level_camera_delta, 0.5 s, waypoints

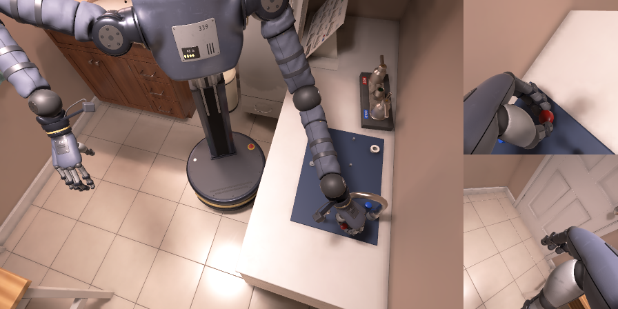R -495 688 351, 0 100 0, 21 0 -98, 96, tips 15 -12 123, 21 106 124, 4 106 125, -13 107 122, -28 104 102. L 317 956 227, 3 100 3, -76 0 65, 15, tips 15 -32 124, 25 -62 125, 6 -62 125, -10 -41 58, -22 -41 53. Base. Camera 1011, -7 87 48, 100 8 0

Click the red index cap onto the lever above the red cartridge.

R500500500t500500500 L500384474500500500485t501486496i498507498m500506497r499499499l500499498 B500500500
